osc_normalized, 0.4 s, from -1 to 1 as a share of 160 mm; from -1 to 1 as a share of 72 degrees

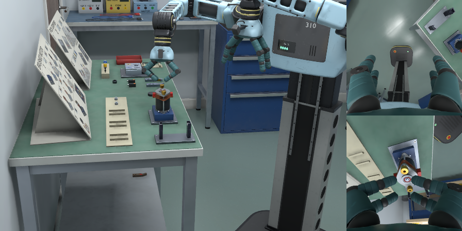R 407 -383 129, 23 14 -96, -52 86 0, 23, tips 18 -20 109, 19 20 109, -19 20 109, -19 -20 109. L 408 -52 273, 0 0 -100, 0 -100 0, 112, tips 19 66 131, 19 -66 131, -19 -66 131, -19 66 131. Base. Camera 1591 556 657, -74 -55 -40, -60 80 2

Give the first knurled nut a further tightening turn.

[0.028, 0.012, 0.068, -0.001, 0.000, 0.451, 0.78, 0.000, 0.013, 0.001, 0.000, -0.019, -0.001, 0.000, -0.022, -0.001, 0.000, 0.019, -0.001, 0.000, 0.000, 0.000, 0.000, 0.000, 0.000, -1.00, 0.000, 0.000, 0.000, 0.000, 0.000, 0.000, 0.000, 0.000, 0.000, 0.000, 0.000, 0.000, 0.000, 0.000, 0.000]
